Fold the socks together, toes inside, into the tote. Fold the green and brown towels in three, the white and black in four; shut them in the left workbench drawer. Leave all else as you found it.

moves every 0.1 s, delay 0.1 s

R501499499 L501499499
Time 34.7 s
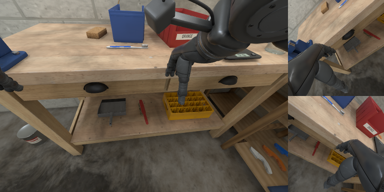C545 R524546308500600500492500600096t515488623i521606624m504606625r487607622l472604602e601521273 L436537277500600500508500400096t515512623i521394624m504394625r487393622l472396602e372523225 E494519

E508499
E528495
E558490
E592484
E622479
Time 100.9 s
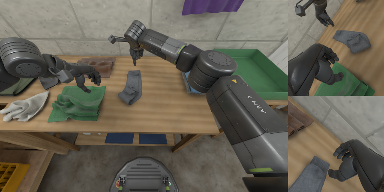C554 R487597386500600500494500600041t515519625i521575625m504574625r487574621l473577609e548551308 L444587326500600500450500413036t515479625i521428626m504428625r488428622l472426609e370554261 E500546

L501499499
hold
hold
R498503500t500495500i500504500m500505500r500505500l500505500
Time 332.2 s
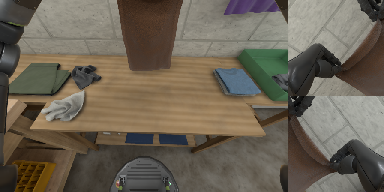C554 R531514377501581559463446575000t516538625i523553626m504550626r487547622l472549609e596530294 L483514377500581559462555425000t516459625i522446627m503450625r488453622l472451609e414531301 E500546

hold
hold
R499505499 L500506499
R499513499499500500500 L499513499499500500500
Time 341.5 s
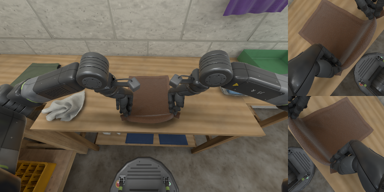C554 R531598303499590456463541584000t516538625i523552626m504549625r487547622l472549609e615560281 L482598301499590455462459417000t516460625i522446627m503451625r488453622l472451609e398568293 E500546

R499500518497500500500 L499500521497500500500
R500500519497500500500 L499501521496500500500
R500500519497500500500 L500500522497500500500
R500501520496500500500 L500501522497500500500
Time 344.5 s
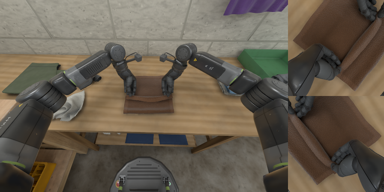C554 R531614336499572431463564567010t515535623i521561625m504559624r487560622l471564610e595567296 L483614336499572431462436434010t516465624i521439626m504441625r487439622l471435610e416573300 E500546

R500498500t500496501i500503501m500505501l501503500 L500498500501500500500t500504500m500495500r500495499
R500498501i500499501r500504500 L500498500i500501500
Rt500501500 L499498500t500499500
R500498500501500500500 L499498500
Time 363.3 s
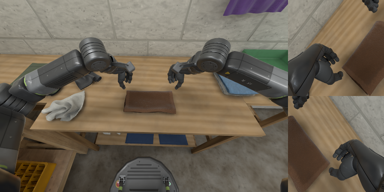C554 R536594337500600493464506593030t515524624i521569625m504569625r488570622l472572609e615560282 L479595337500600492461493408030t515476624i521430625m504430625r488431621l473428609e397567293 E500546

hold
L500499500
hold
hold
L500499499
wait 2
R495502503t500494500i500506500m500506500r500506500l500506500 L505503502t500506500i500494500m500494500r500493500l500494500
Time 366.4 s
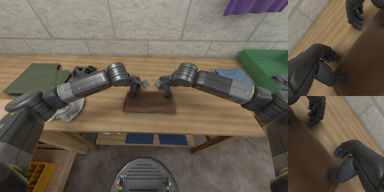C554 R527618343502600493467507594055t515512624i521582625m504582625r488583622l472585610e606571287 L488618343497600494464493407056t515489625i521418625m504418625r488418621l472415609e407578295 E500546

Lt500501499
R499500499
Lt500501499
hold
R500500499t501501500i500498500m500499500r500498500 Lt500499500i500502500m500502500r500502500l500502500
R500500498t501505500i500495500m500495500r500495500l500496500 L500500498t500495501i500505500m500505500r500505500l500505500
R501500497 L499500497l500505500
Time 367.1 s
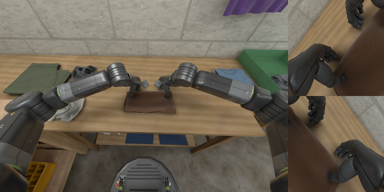C554 R527618343502600493467507594055t515512624i521581625m504582625r488582622l472585610e605571288 L488618343497600494464493407055t515488624i521418625m504418625r488418621l472416609e407578295 E500546

R501500496t500505500i500495500m500495500r500495500 L499500497t500495500i500505500m500505500r500505500l500505500
Rt500505500i500495500m500495500r500495500l500497500 L499500497500499500500t500496500i500505500m500505500r500505500l500505500
R500500497500500500500t500504500i500495500r500495500l500497500 L499500497t500496500i500505500m500505500r500505500l500505500
R501500497499500499500t500504500i500495500m500496500r500495500l500497500 L499500497499500500500t500496500i500505500m500505500r500505500l500505500
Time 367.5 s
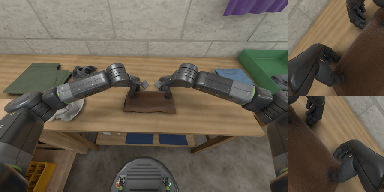C553 R527618342502600493467507594044t514516624i521575625m504575625r488575622l472580610e606571287 L487618342497600493465493407044t515484624i521425625m504425625r488425621l472423609e406578295 E500546

R501500497t501504500i500495500m500496500r500494500l500497500 L499500497t500496500i500505500m500505500r500504500l500505500
R500500497t500504500i500495500m500496500r500494500l500497500 L499499497499500500500t500496500i500505500m500505500r500504500l500505500
R500500497499500500500t500504500i500495500m500496500r500494500l500496500 L499499497499500501500t500496500i500505500m500505500r500504500l500505500
R501500497t500504500i500495500m500496500r500494500l500496500 L499499497t500495500i500505500m500505500r500504500l500505500
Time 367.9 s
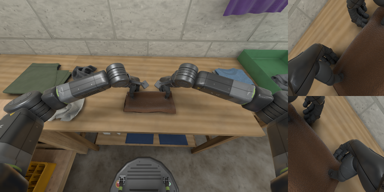C554 R528618341503600492467509594035t514519624i521569625m504570625r488568622l472576610e606571287 L487618341497600492465491407034t515480624i521431625m504431625r488430621l472429609e406578294 E500546

R501500497498500499500t501504500i500495500m500496500r500494500l500496500 L499500497498500501500t500495500i500505500m500505500r500504500l500505500
R501500497498500499500t501504500i500495500m500496500r500494500l500495500 L499500497t500495500i500505500m500505500r500504500l500505500
R500500497498500499500t500504500i500495500m500496500r500494500l500495500 L499500497498500500500t500495500i500505500m500505500r500504500l500505500
R501500497498500499500t500504500i500494500m500496500r500494500l500495500 L499500497498500501500t500495500i500505500m500505500r500504500l500505500
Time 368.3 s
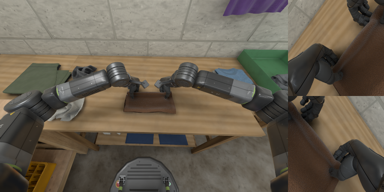C554 R528618340504599489467512594026t515524624i521563626m504565625r488561622l472570610e606571287 L487618340495599489465488407024t515476624i521437625m504437625r488435621l472435609e406578295 E500546

R500500497497500499500t500504500i500494500m500496500r500494500l500494500 L499500497497500501500t500494500i500505500m500505500r500504500l500505500
R501500497497500499500t500504500i500493499m500496500r500494500l501494500 L499500497497500501500t500494500i500506500m500505500r500504500l501505500
R501500497497500499500t500504500i500493499m500495500r500494499l501493500 L499500497497500501500t500494500i500507500m500506500r500504500l501505500
R501500497497500499500t500505500i500493499m500495500r500494499l500494500 L498500497497500501500t501493499i500507499m500506499r500504500l500505500
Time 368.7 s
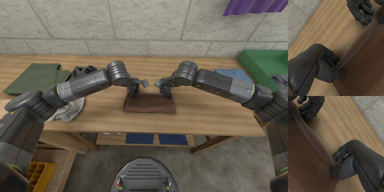C554 R528618339505599485468516593017t515527624i521559626m504561625r488554622l472563610e605570288 L486618339494599485465484408015t515472625i521441626m504442626r488440621l472441609e407577295 E500546

R501500497497500499500t500506500i500493499m500495500r500494500l500494500 L498500497497500501500t500493499i500509499m500507499r500504500l500505500
R502500497496500498500t500506500i500492499m500495500l500494499 L498500498496500502500t500497499i500509498m500507499r500504500l500505500
R502500497496500498500t500502500i500497499m500495500l500494499 L498500498496500502500i499509498m500506500r500504500l500505500
R502501497496500498500m500494500r500498499l500494500 L498501497496500502500t500497499i499505498r500505500l500505500
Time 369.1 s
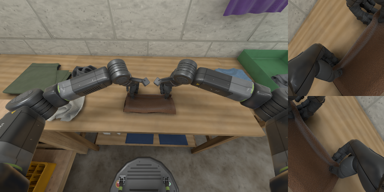C554 R529618338506598481468520592012t516529625i522556627m504556626r488548622l472555609e605570289 L486618338493598481465480408008t515470625i522446627m503448626r488445621l472447609e408577296 E500546

R502501497496500498500m500494499l500495500 L498501497496500502500t501487497i499509497m501503498r500508500
R502500497495500498500m500493499 L498500497496500502500t502476493i498514495m501506496
R502500497495500498500t498509498i499495498m500497498 L497500498495500502500t503466487i498518492m501508495
R502501497495500498500t499520494i499489496m501495497l500499500 L497500497495500502500
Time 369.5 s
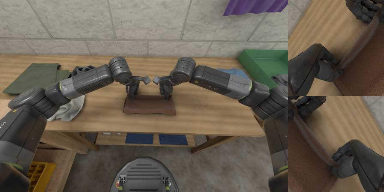C554 R529618337508596475468527591011t518528625i522556626m503551626r488547621l472550609e603569290 L486618337491597476466474410004t515468625i521449626m504449626r487452622l472451609e409576297 E500546

R502500498t500530490i498484494m501493496 L497500498496500502500i499519492m501509495
R502500499t501532487i498482493m501492496 Lt503470487
Li499521491
R502501499500500499500i500482493m501491496 L497501499t503469487m501510495
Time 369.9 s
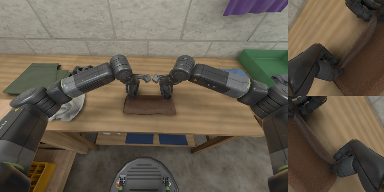C554 R529618336509595471468530590004t517534624i518555626m504552626r488547621l472549609e602569291 L486618337489595471466469411003t515466624i520448626m504449626r488453622l472452609e411576297 E500546

hold
Rt501528488
R502500500t501529488i503481493m501490495
hold
hold
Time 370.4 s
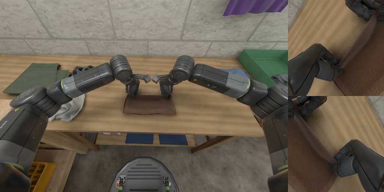C554 R529618336510595471468530590003t520535624i521554627m504551626r488547621l472549609e602569291 L486618337489595471466469411003t515466625i520448626m504449626r488453622l472452609e411576297 E500546

Rm500490495
Rt496530487
R500499499 L498499499
R500495498499500501500t496531487m502491496 L498495499499500499500
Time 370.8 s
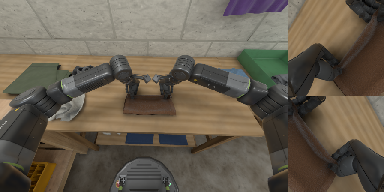C554 R529618336510595471469530590002t523534624i526553627m502549625r488547621l472549609e602569291 L486618337489595471466469411003t515466625i520448626m504449626r488453622l472452609e410576297 E500546

R500489498498500503500 L498489498498499498500
R501481497497501504500 L498481498497499496500
R501476497496501505500i493481492 L499476496496499495500i499520491
R501474496495501505500 L498474496496499495500
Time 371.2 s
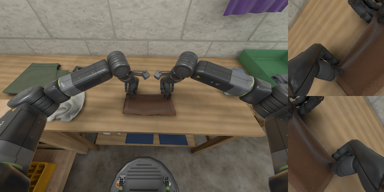C554 R529614336506595468468532589002t523534625i526554627m503549626r488547621l472549609e603568290 L485614336493595468466468412003t515466625i520448626m504449626r488453622l472452609e410575297 E500546

R501474495495501505500m501491495 L498475495496499495500
R501475494496501504500i498479491 L499475494496499496500
R501475493497500502500t498530487i499478491 L499475493
R501475492498500501500 L499475491498500499500
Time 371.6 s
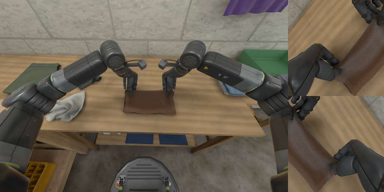C554 R529604334500593463467535588001t521536624i520555627m502548625r488547621l472549609e605564290 L485604334499593463465465413002t516466625i521448626m504449626r488453622l472452609e408572297 E500546

R500475490 L499476490
R500475489499500500500 L500475489498500500500
R500475489498500500500 L500475489
R500476489 L500476489
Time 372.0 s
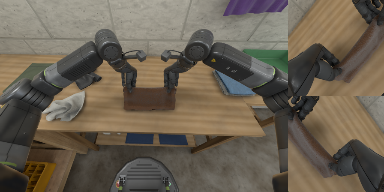C554 R529595330500592461467536587001t522535625i522555627m502548625r488547621l472549609e605560290 L485595331499592461465463414002t516466625i521448626m504449626r488453622l472452609e408568299 E500546

R500475491 L500476491499500500500
R500475494499500500500 L500475493
R499475496 L499475496499500500500
R498475498 L497475498499500500500e501483504
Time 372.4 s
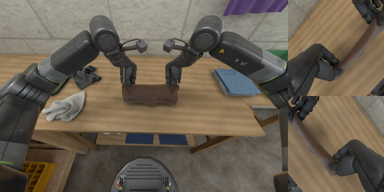C554 R529586327499592460467538586001t522535625i522555627m502548625r488547621l472549609e605556291 L485586328499592460465463414002t516466625i521448626m504449626r488453621l472452609e409564300 E500546

R496475499 L496475499e497477502
R494475499 L494475499e494474500
R492475499 L493474499e494476499
R491474499 L491475499e493477498
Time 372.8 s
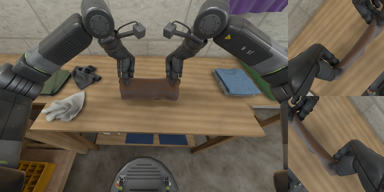C554 R528577327499591460467538586001t522535625i522555627m502548625r488547621l472549609e603552293 L484577327499591460466462414002t516466625i521448626m504449626r488453621l472452609e408556301 E500546

R491476499 L491476499e493477497
R492480499 L492480500e495482497
R495486499 L494485499e497489498
R497492499
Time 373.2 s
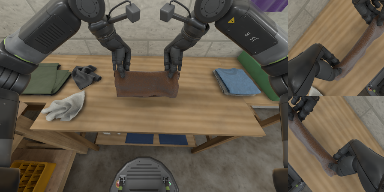C554 R525569327499591460467538586001t522535625i522555627m502548625r488547621l472549609e600547295 L481569327499591460466462414002t516466625i521448626m504449626r488453621l472452609e406548300 E500546

L499496499
hold
hold
hold
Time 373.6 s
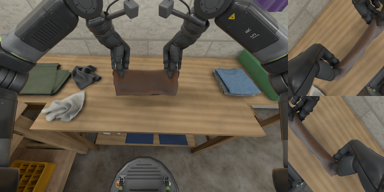C554 R524567327499591459467538586001t522535625i522555627m502548625r488547621l472549609e599546296 L481567327499591459465462414002t516466625i521448626m504449626r488453621l472452609e405546299 E500546

hold
hold
hold
hold
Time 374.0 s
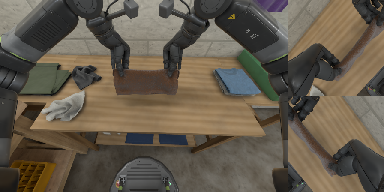C554 R524567327499591459467538586001t522535625i522555627m502548625r488547621l472549609e599546296 L481567327499591460465462414002t516466625i521448626m504449626r488453621l472452609e405546299 E500546

hold
hold
hold
hold
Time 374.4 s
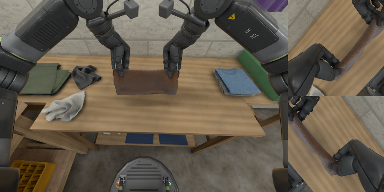C554 R524567327499591459467538586001t522535625i522555627m502548625r488547621l472549609e599546296 L481567327499591460465462414002t516466625i521448626m504449626r488453621l472452609e405546299 E500546

hold
hold
hold
hold
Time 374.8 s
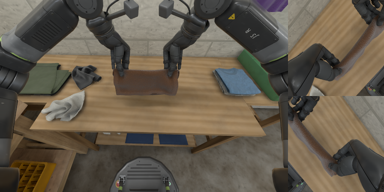C554 R524567327499591459467538586001t522535625i522555627m502548625r488547621l472549609e599546296 L481567327499591460465462414002t516466625i521448626m504449626r488453621l472452609e405546299 E500546

hold
hold
hold
hold
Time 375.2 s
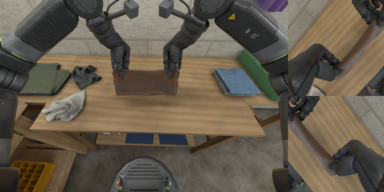C554 R524567327499591459467538586001t522535625i522555627m502548625r488547621l472549609e599546296 L481567327499591460465462414002t516466625i521448626m504449626r488453621l472452609e405546299 E500546

hold
hold
hold
hold
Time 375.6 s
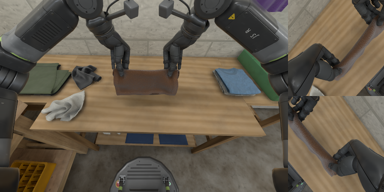C554 R524567327499591459467538586001t522535625i522555627m502548625r488547621l472549609e599546296 L481567327499591460465462414002t516466625i521448626m504449626r488453621l472452609e405546299 E500546

hold
hold
hold
hold
B499500502
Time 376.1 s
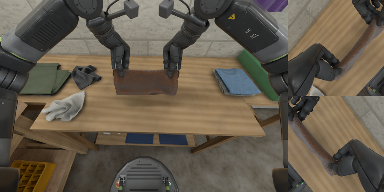C554 R524567327499591459467538586001t522535625i522555627m502548625r488547621l472549609e599546296 L481567327499591460465462414002t516466625i521448626m504449626r488453621l472452609e405546299 E500546

B494499509
B487498520
B478496533
B470495546
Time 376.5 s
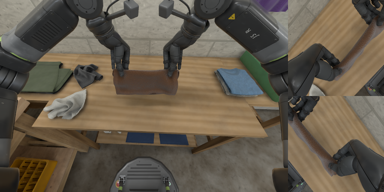C554 R524568327499591459467538586001t522535625i522555627m502548625r488547621l472549609e599546294 L481568327499591459465461414002t516466625i521448626m504449626r488453621l472452609e405546298 E500546

B463493557
B458492565
B453490572
B451489577
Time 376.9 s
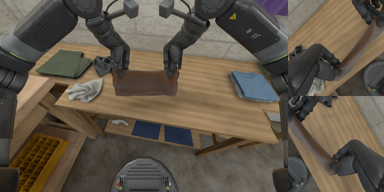C554 R524567326499591459467538586001t522535625i522555627m502548625r488547621l472549609e599546295 L481567327499591460465462414002t515466625i521448626m504449626r488453622l472452609e406546299 E500546

B448488582
B448489583
B448489581
B450489578
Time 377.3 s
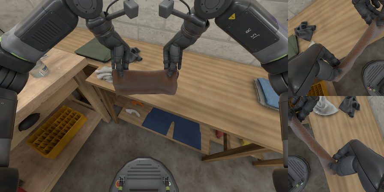C554 R524567327499591459467538586001t522536625i522555627m502548625r488547621l472549609e599546296 L481567327499591459465462414002t515466624i521448626m504449626r488453622l472452609e406546299 E500546

B453490573
B457491567
B463493557
B470494547
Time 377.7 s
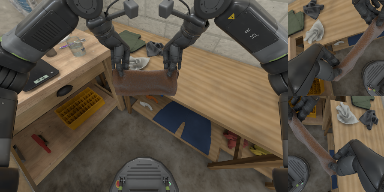C554 R524567327499591460467538586000t523536625i522555627m502548625r488547621l472549609e599546296 L481567328499591460465462414002t515466624i522448626m504449626r488453622l472452609e406547300 E500546

Rt496530487m503492496 B477496536
B485498523
B493500511
B498503507
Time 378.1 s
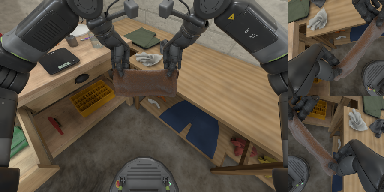C553 R524567328499591460467538586000t523536625i522555627m505548625r488547621l472549609e598546297 L481567328499591460465462414002t515466624i522448626m504449626r488453622l472452609e405547300 E500546

B497509514
B493517526
B489525538
B486532548
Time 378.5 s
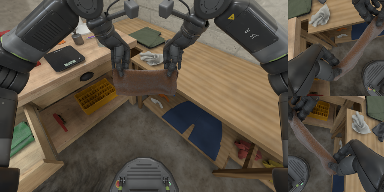C554 R524568327499591459467538586000t524536625i522555627m506548626r488547621l472549609e597546295 L480568327499591459466461415002t514466624i522448626m504449626r488453622l472452609e404546298 E500546

B484538557
B481543566
B479547572
B477550577
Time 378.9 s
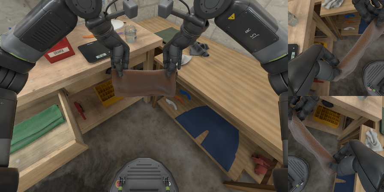C554 R524567327499591459467538586000t524536625i522555627m506548626r488547621l472549609e598546295 L480567327499591459465462414002t514466624i522448626m504449626r488453622l472452609e405546299 E500546

B476552580
B475554583
B474554584
B475553583
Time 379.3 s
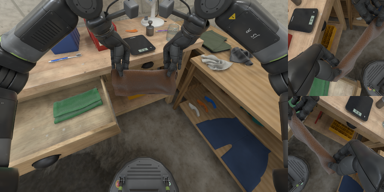C554 R524567327499591459467538586000t524536625i522555627m506548625r488547621l472549609e599546295 L481567327499591459465462414002t514466624i522448626m504448626r488453622l472452609e405546299 E500546

B476551579
R503499499500500500500 B478548574
B481543566
B483538560
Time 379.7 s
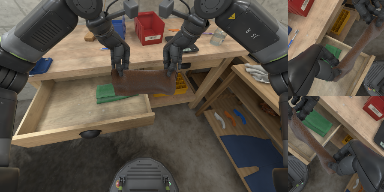C554 R524567327500591459467538586000t524536625i522555627m506547625r488547621l472549609e599546295 L481567327500591460465462414002t514466624i522448626m504448626r488453622l472452609e406546299 E500546

B486532550
B488527540
R502499499 B492520529
B496512517
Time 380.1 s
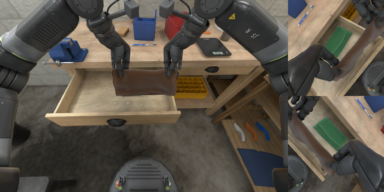C554 R525567327500591459467538586000t525537624i522555627m506547625r488547621l472549609e599546296 L481567327500591459465462414002t514466624i522448626m504448626r488453622l472452609e406547300 E500546

hold
hold
hold
hold
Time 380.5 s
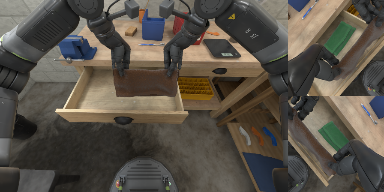C554 R525567327500591459467538586000t525537624i522555627m506547625r488547621l472549609e599546296 L481567328499591459465462414002t513466624i522448626m504448626r488453622l472452609e406547300 E500546

hold
hold
hold
hold
